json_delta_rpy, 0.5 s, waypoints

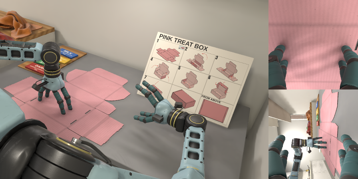R 582 -166 120, 26 96 -9, -3 -9 -100, 112, tips 19 -66 131, 19 66 131, -19 66 131, -19 -66 131. L 505 175 15, 0 0 -100, 10 99 0, 112, tips 19 66 131, 19 -66 131, -19 -66 131, -19 67 131. Base. Camera -106 -411 633, 78 32 -54, 44 -89 11

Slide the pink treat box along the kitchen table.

{"right": {"position": {"x": -0.1, "y": -0.6, "z": -8.8}, "rotation": {"roll": 0.0, "pitch": 0.2, "yaw": 0.0}, "grip": 0.70, "thumb": {"thumb_x": 0.0, "thumb_y": 17.8, "thumb_z": -0.5}, "index": {"index_x": 0.0, "index_y": -20.7, "index_z": 1.4}, "middle": {"middle_x": 0.0, "middle_y": -20.7, "middle_z": 1.4}, "ring": {"ring_x": 0.0, "ring_y": 20.7, "ring_z": 1.4}}, "left": {"position": {"x": -37.7, "y": -20.0, "z": -8.1}, "rotation": {"roll": 0.2, "pitch": 0.2, "yaw": 2.0}, "thumb": {"thumb_x": 0.0, "thumb_y": -0.4, "thumb_z": 0.2}, "index": {"index_x": 0.0, "index_y": 0.1, "index_z": 0.0}, "middle": {"middle_x": 0.0, "middle_y": 0.1, "middle_z": 0.0}, "ring": {"ring_x": 0.0, "ring_y": -0.4, "ring_z": 0.2}}, "base": {"forward": -0.1, "left": -0.1, "turn_left": 0.0}}
